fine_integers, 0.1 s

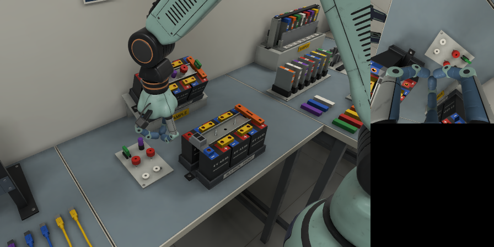R 422 144 128, 0 -1 -100, 100 2 0, 7, tips 0 -13 132, 9 5 132, -9 5 132. Base. Camera -11 444 584, 59 -52 -62, -67 -74 -1
42172,14395,12816,21958,22378,-23,692,0,-1333,13185,923,526,13184,-906,517,13221,0,0,0

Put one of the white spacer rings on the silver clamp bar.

42521,15174,11416,22152,22186,-24,823,0,-1200,13248,1064,580,13231,-1093,571,13274,-1,-2,0
